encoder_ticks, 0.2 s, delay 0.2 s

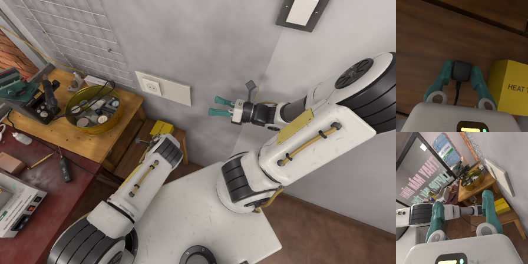R joints 99 27 43 145 -114 -74 -137, 323 -229 482, 65 75 -7, 68 -62 -39, 72. L joints -53 102 -32 65 -7 20 -70, 487 51 46, 40 39 -83, 71 -70 1, 32. Torso joints 638. Camera 2 -28 984, 44 -19 -88, -40 -92 0
3175,2360,2538,3701,749,1207,488,72,1443,3209,1689,2783,1971,2273,1253,32,638

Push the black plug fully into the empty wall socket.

3175,2360,2538,3702,749,1207,488,72,1391,3032,1669,3051,1961,2065,1208,0,638
